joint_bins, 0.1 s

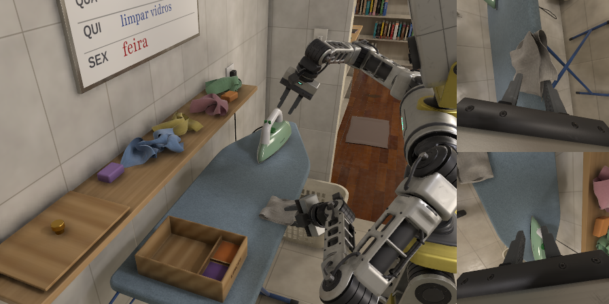R joints 101 52 -80 120 -98 95 -20, 444 -197 1161, 42 -3 -91, 91 -6 42, 30. L joints 39 44 -89 128 -10 -54 -22, 364 30 903, 66 -49 -57, -46 34 -82, 38. Torso joints 485. Base. Camera 236 941 1653, 30 -81 -50, -94 -33 -2

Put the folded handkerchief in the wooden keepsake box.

128 128 128 128 128 128 128 70 126 128 128 127 126 128 129 77 128 128 128 128
